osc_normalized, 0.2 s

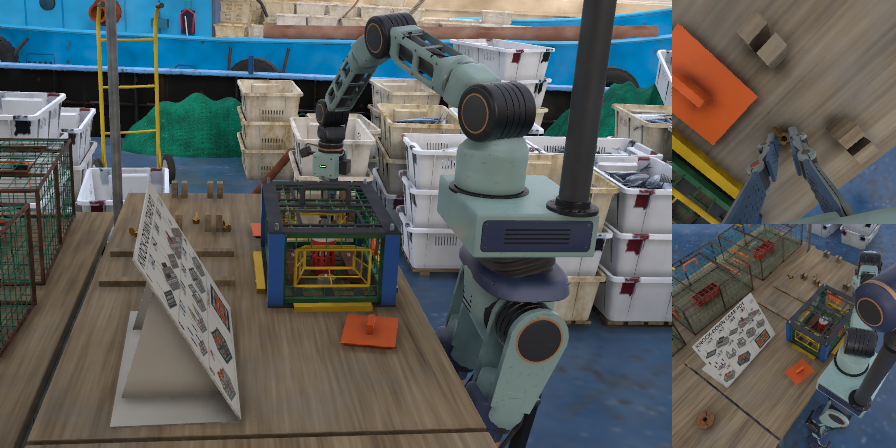R 260 -580 24, 0 0 -100, -48 -88 0, 17. Base. Camera 519 1486 681, -13 -94 -31, -99 12 4

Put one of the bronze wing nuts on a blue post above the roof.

[-0.001, 0.007, 0.094, 0.000, 0.000, 0.000, 1.00, 0.000, 0.000, 0.000]
